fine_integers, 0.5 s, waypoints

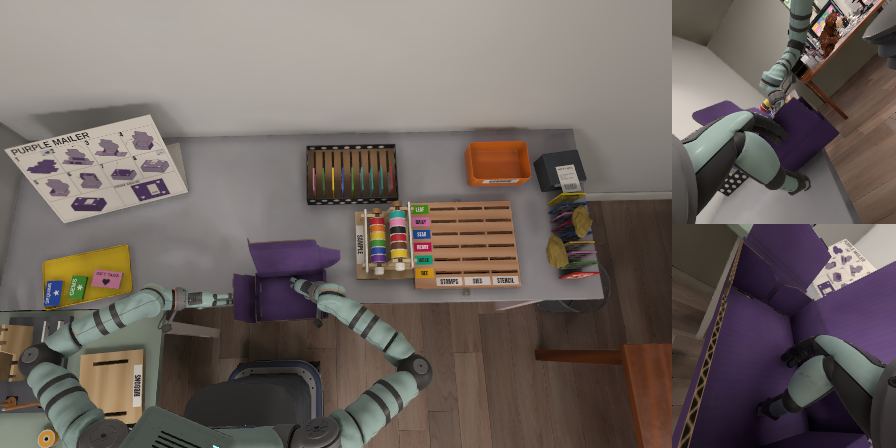R 451 -175 814, 0 0 -100, 54 84 0, 62, tips 12 2 105, 18 78 105, 4 76 105. L 414 62 895, 4 -42 -90, -9 90 -43, 57, tips 12 -4 105, 18 -74 105, 4 -74 105. Base. Camera 276 -281 2206, 27 0 -96, -2 -100 -1
45069,-17473,81449,8881,30114,24,6246,1237,192,10495,1764,7760,10529,358,7636,10474,41428,6213,89538,-1519,30400,-6807,5681,1225,-447,10469,1784,-7420,10528,351,-7358,10546,0,0,0

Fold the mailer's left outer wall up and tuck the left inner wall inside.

45052,-17546,80811,8848,30169,7,6296,1255,166,10500,1759,7723,10497,378,7768,10559,41906,5821,90070,-1462,30416,-6770,5770,1231,-442,10469,1734,-7398,10521,354,-7557,10447,-5,0,0
